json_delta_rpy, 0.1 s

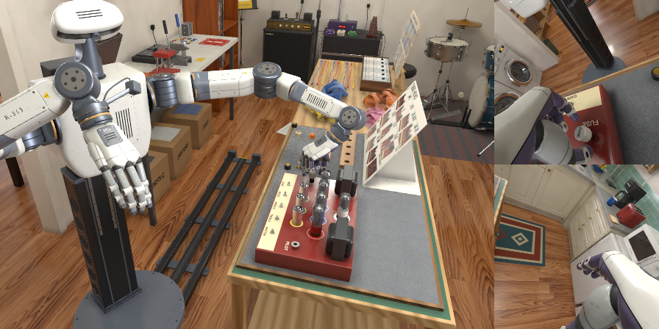R 524 -166 336, 0 0 -100, 100 0 0, 96, tips 15 -12 123, 21 106 124, 4 106 125, -13 107 122, -28 104 102. L 513 476 101, 1 3 -100, 64 77 3, 25, tips 15 -19 125, 15 -75 126, 6 -44 74, -10 -40 66, -22 -39 60. Base. Camera 1146 -461 788, -61 61 -51, 70 71 2

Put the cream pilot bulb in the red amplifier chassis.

{"left": {"position": {"x": 0.0, "y": 0.1, "z": 13.0}}}
